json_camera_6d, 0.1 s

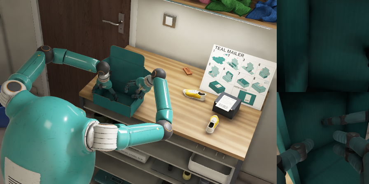R -41 5 1986, -61 38 69, -65 -74 -17, 28, tips 0 -22 145, 12 23 147, -12 23 147. L -188 16 2081, -2 59 81, 89 38 -26, 126, tips 0 76 145, 12 -74 147, -12 -74 147. Base. Camera 2261, 6 -76 -64
{"right": {"position": [-0.041, 0.005, 1.986], "rotation": [-0.447, 0.560, -0.698, -0.653, -0.737, -0.173], "gripper": 0.028, "thumb": [0.000, -0.022, 0.145], "index": [0.012, 0.023, 0.147], "middle": [-0.012, 0.023, 0.147]}, "left": {"position": [-0.188, 0.016, 2.081], "rotation": [0.457, -0.712, 0.533, 0.889, 0.377, -0.259], "gripper": 0.126, "thumb": [0.000, 0.076, 0.145], "index": [0.012, -0.074, 0.147], "middle": [-0.012, -0.074, 0.147]}, "base": [0.000, 0.000, 0.000]}

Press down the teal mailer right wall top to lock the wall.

{"right": {"position": [-0.036, -0.007, 1.974], "rotation": [-0.446, 0.547, -0.709, -0.637, -0.750, -0.177], "gripper": 0.069, "thumb": [0.000, -0.051, 0.145], "index": [0.012, 0.037, 0.147], "middle": [-0.012, 0.036, 0.147]}, "left": {"position": [-0.191, 0.024, 2.088], "rotation": [0.466, -0.704, 0.535, 0.883, 0.410, -0.230], "gripper": 0.117, "thumb": [0.000, 0.068, 0.148], "index": [0.012, -0.075, 0.147], "middle": [-0.012, -0.073, 0.148]}, "base": [0.000, 0.000, 0.000]}
